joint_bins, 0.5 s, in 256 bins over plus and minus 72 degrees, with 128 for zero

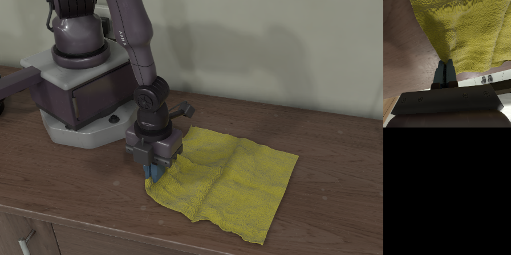R joints 25 42 12 127 -36 14 -84, 294 -75 851, -1 0 -100, 97 23 -1, 3. Camera 700 -470 1392, -50 62 -61, 77 64 2

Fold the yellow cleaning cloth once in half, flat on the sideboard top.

122 134 142 85 147 187 118 15
